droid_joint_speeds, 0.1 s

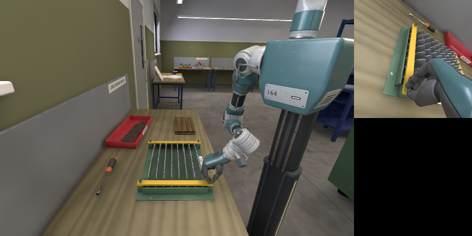R joints -16 20 -46 127 -37 -102 86, 276 -93 60, 1 -1 -100, 71 -71 1, 0, tips 14 38 124, 23 52 125, 6 54 125, -10 43 56, -22 42 51. Torso joints 878. Base. Camera 676 290 553, -48 -79 -38, -86 51 2

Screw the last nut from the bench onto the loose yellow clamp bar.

[-0.09, -0.08, 0.10, 0.01, -0.08, 0.08, -0.10, 1.00, 0.000, 0.000, 0.000, 0.000, 0.000, 0.000, 0.000, 0.000, 0.000, 0.000, 0.000, 0.000, 0.000, 0.000, 0.000, -0.001, 0.000, 0.000, 0.00]
